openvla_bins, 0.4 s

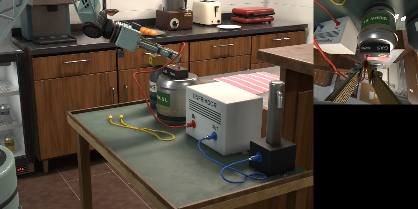R 69 -195 1873, 91 34 23, -13 -29 95, 14. Camera 651, -1 -95 -30

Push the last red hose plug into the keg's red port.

128 143 133 128 127 130 1
